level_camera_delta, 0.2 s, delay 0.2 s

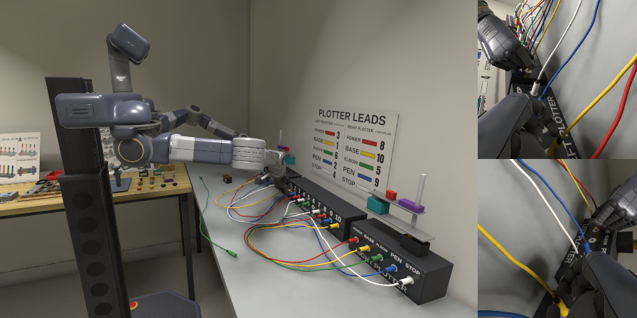R 210 444 1018, 57 82 7, -29 13 95, 5, tips 20 32 107, 18 60 108, 6 45 63, -10 43 56, -23 42 51. L 146 442 1223, 52 83 19, -31 -2 95, 6, tips 19 -32 107, 19 -60 108, 7 -46 62, -10 -44 55, -22 -42 50. Base. Camera 486, 0 27 96, 100 1 0

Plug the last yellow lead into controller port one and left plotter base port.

R492502496499499501502t499499500i500503500m500499505r500499502l500500503 L491501497499501504501t500501500i499498499m500502507r500503504l500501504
